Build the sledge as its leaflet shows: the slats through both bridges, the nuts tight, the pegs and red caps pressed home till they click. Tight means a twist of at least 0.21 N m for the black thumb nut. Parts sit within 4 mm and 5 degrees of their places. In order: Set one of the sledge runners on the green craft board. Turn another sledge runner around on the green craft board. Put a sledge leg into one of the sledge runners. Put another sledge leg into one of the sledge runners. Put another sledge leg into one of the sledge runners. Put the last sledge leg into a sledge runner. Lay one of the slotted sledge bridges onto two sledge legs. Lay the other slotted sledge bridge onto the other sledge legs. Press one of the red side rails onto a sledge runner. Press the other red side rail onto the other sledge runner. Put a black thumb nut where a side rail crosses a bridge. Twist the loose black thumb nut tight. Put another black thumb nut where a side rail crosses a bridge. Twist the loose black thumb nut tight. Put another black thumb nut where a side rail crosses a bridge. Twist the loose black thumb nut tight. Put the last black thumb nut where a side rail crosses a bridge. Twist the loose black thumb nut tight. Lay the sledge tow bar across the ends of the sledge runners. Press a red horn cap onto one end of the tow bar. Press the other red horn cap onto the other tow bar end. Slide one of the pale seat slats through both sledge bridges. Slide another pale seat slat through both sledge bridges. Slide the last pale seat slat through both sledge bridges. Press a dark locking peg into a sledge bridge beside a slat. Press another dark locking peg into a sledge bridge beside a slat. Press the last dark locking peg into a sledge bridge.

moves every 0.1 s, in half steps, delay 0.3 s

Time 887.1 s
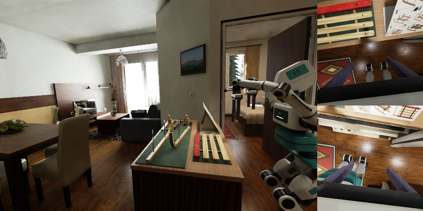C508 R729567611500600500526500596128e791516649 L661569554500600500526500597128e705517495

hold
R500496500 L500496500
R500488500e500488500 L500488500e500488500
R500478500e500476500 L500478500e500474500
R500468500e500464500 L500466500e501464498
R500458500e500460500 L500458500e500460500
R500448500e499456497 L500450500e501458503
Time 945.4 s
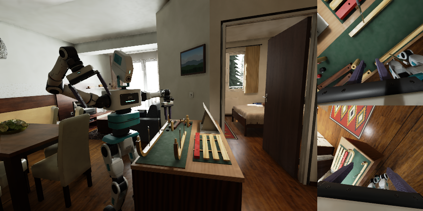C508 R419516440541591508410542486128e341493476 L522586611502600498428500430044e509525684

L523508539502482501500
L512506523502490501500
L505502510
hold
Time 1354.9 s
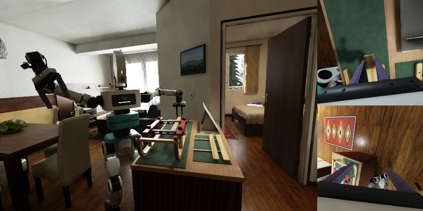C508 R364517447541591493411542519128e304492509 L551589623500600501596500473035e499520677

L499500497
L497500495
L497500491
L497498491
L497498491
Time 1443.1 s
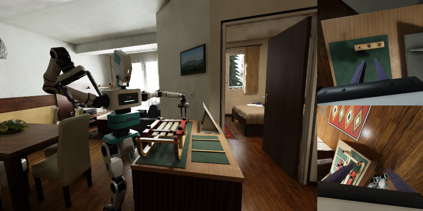C508 R407517440541591505409542492128e332492482 L575602699503599512597500474034e498525691

L505504510
hold
hold
hold
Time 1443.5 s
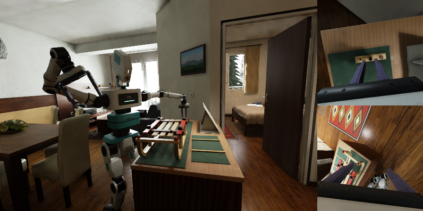C508 R408517440541591505409542492128e332492482 L578605710503599513597500474034e503525687

hold
hold
L501518498
L503538497502498501500
L503546497
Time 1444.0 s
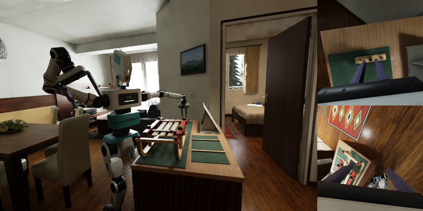C508 R407517440541591505409542492128e332492482 L579605711504599513597500474034e503525687

L501544498500500500500
L500526500
hold
hold
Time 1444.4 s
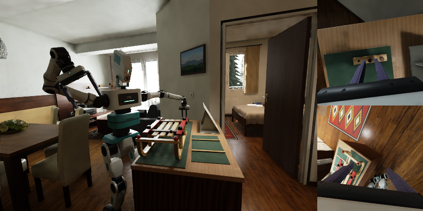C508 R408517440541591505409542492128e332492482 L579612710503599514597501475034e506526686

L500500500500500500466
L500500500
hold
hold
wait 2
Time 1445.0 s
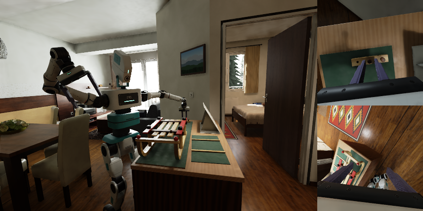C508 R407517440541591505409542492128e332492482 L579615710503599514597500474034e507526685

hold
hold
L499474497
L495450490
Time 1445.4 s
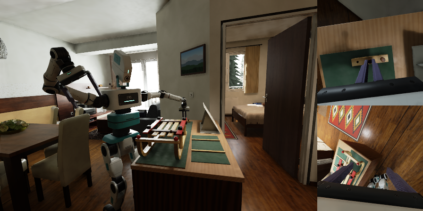C508 R407517440541591505409542492128e332492482 L579615710503599514597500474015e507526685

L485448468e464496526
L474456443e458500526
L467462424
L461468412
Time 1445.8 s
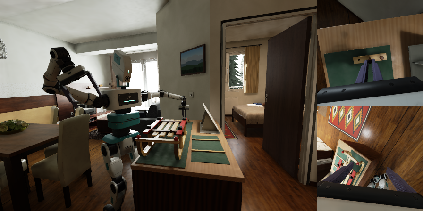C508 R407517440541591505409542492128e332492482 L578607707504599514597500474015e502525688

L458472407
L457472404e480498510
L457472404e487504506
L459472405
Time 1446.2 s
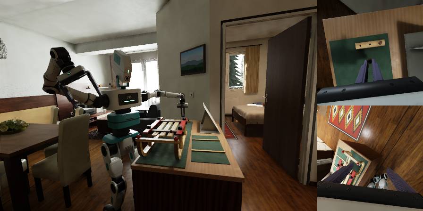C508 R407517440541591505409542492128e332492482 L571600691504599515597499474015e495524693

L459474405
L457474404
L457472404e517506493
L457472404
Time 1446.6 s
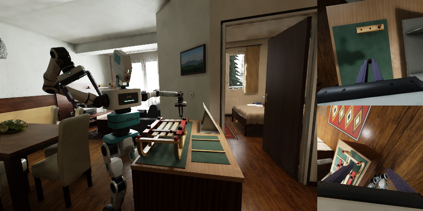C508 R407517440541591505409541492128e332492482 L561593668505599514597499474015e491523694

L459474405
L459474405
L457472404
L459472405
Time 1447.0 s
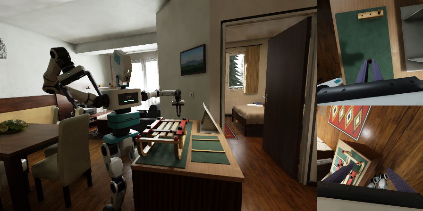C508 R407517440541591505409542492128e332492482 L553587650505599514597499474015e494524693

L458472407
L458472407
L461472406
L461474406
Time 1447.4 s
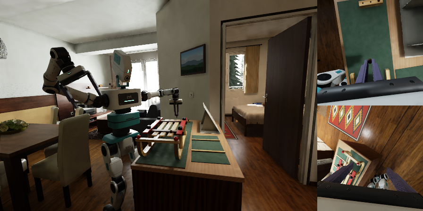C508 R407517440541591505409542492128e332492482 L544581629504599514597500474015e504524687

L459478405
L459482405
Re499500502 L457486404e555490408
L457490404e548488404
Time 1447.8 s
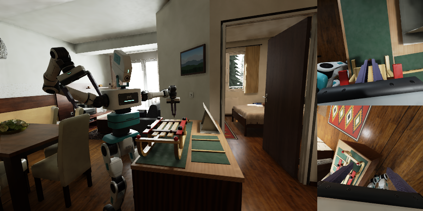C508 R407517440541591505409541492128e332492482 L535575608504599514597500474015e519524674

L460494403e539482399
L458498402e528464400
L458500402e519460401
L458500402e509454400
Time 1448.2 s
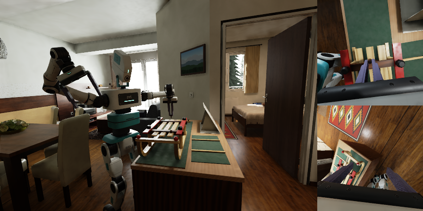C508 R407517440541591505409542492128e332492482 L524572584504599514597500474015e533522647

L460500403e503466400
L460500403e496478400
L458502402
L458500402498502499500
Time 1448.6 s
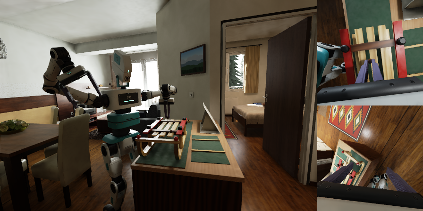C508 R407517440541591505409541492128e332492482 L516572565504599515597500475015e536514630

L458500402
L458500402
L460500403
L460502403
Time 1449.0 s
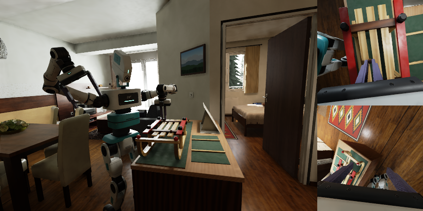C508 R407517440541591505409541492128e332492482 L506572544504599515597500474015e533510606

L460502403
L462504408
L473508433
L484512457
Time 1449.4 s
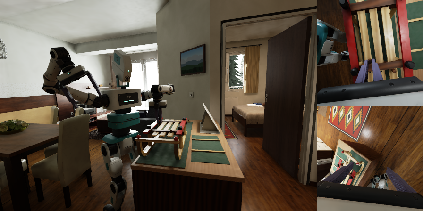C508 R407517440541591505409541492128e332492482 L497572522504599515597500474015e525510584

L493510477
L497506489
hold
hold
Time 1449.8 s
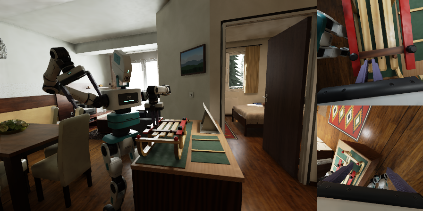C508 R407517440541591505409542492128e332492482 L491574509504599514596500474015e515511571

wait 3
L499508502502500501500
L501518504
L501520504
L501516503
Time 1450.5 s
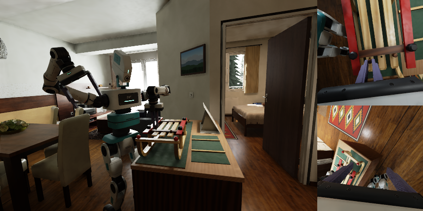C508 R407517440541591505409542492128e332492482 L491574508504599514596500474015e514512570

L500514500
L500512500
L500508500
hold
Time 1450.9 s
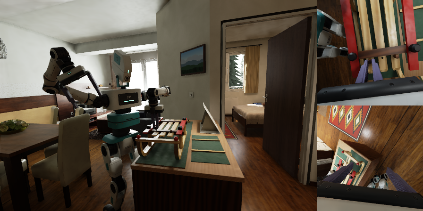C508 R407517440541591505409542492128e332492482 L491578509504599514596500474015e514514570

hold
L500500500
hold
L500502500
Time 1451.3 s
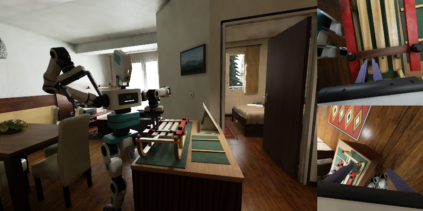C508 R407517440541591505409542492128e332492482 L491580509504599514596500474015e514514570

L499506497
L499510497
L501510498
hold
L500506500
hold
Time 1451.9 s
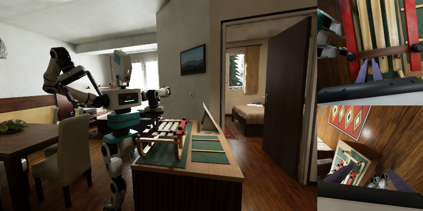C508 R407516440541591505409542492128e332492482 L491580509504599515596500474015e514515570

hold
L501506498
L501512498
L500516500
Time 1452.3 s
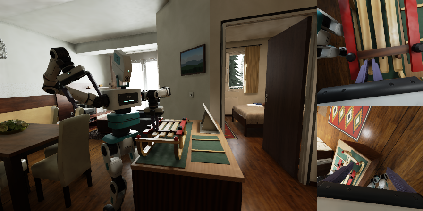C508 R407517440541591505409542492128e332492482 L491581509504599514596500474015e514515570

L500518500
hold
L501514498
hold
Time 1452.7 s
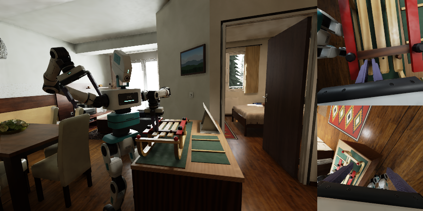C508 R407516440541591505409542492128e332492482 L491582509504599515596500474015e514516570

hold
L500504500
L500500500
L500496500
L500492500
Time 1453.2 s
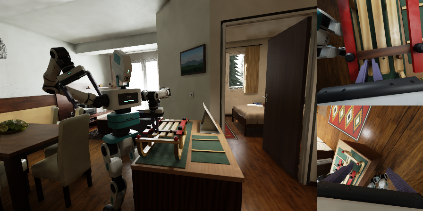C508 R407516440541591505409542492128e332492482 L491583509504599515596500474015e514516570

hold
hold
L500500500
hold
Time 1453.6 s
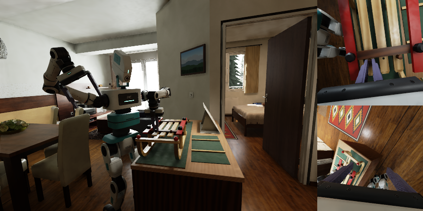C508 R407517440541591505409542492128e332492482 L491583509504599514596500474015e515516570

hold
hold
L500500500500500500513
hold
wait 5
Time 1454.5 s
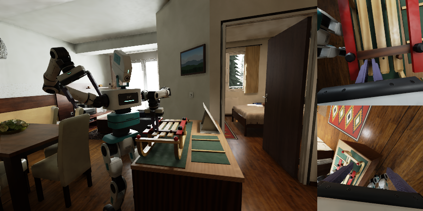C508 R407517440541591505409542492128e332492482 L491583509504599514596500474026e515516570

hold
L503474505
L508450515
L519456540
L532478565502500501503
L543492583
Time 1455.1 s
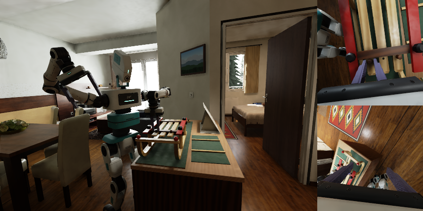C508 R407517440541591505409542492128e332492482 L491581509504599514596500474028e515515570

L549500596503500499504
L550502600504500499500
L550504600504500499507
L550504600
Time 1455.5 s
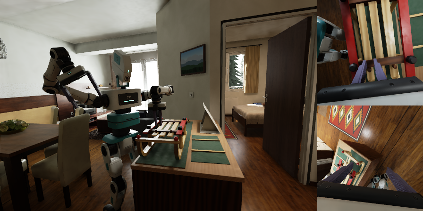C508 R408517440541591505409542492128e332492482 L499574525504599514596500474028e527512587

L550504600504500499500
L550504600
L552504601
L550504600504498501500
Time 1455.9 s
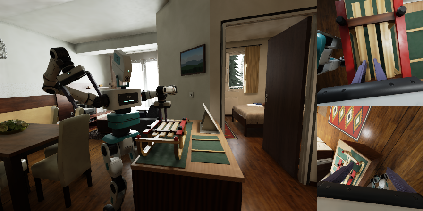C508 R407517440541591505409542492128e332492482 L508575544505599515596500473028e533513604

L550504600504498499500e495508601
L550504600504500499500e487506601
L551504598
L549506597504500499500
